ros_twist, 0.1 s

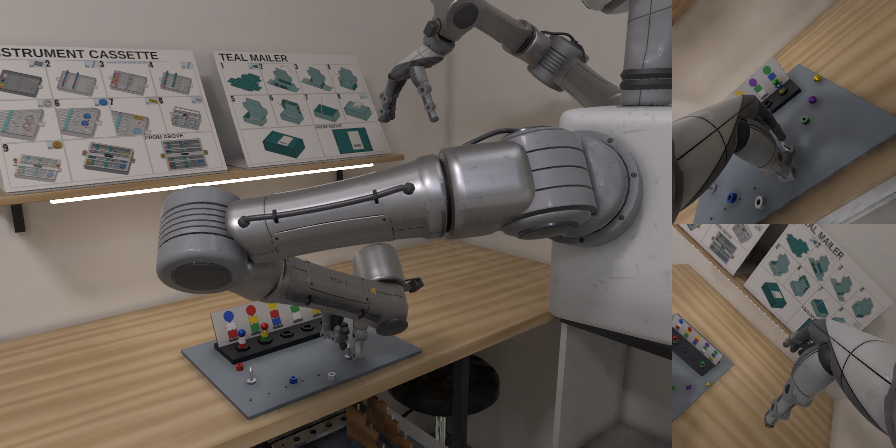R 545 -139 452, 0 0 -100, 100 0 0, 104, tips 9 -10 133, 25 112 135, 7 113 135, -11 113 131. L 494 117 21, 7 -2 -100, -96 26 -7, 9, tips 17 -32 122, 18 -69 124, 7 -47 80, -11 -43 71. Base. Camera -158 824 497, 67 -70 -23, -73 -69 -2

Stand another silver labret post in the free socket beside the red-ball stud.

right_twist: {linear: {x: 0.000, y: 0.000, z: 0.000}, angular: {x: 0.00, y: 0.00, z: 0.00}}
right_gripper: {position: 0.104}
right_thumb: {thumb_x: 0.000, thumb_y: 0.000, thumb_z: 0.000}
right_index: {index_x: 0.000, index_y: 0.000, index_z: 0.000}
right_middle: {middle_x: 0.000, middle_y: 0.000, middle_z: 0.000}
right_ring: {ring_x: 0.000, ring_y: 0.000, ring_z: 0.000}
left_twist: {linear: {x: 0.000, y: 0.000, z: 0.000}, angular: {x: 0.00, y: 0.00, z: 0.00}}
left_gripper: {position: 0.004}
left_thumb: {thumb_x: 0.004, thumb_y: -0.034, thumb_z: 0.000}
left_index: {index_x: 0.006, index_y: 0.024, index_z: 0.000}
left_middle: {middle_x: 0.000, middle_y: 0.000, middle_z: 0.000}
left_ring: {ring_x: 0.000, ring_y: 0.000, ring_z: 0.000}
cmd_vel: {linear: {x: 0.000, y: 0.000}, angular: {z: 0.00}}
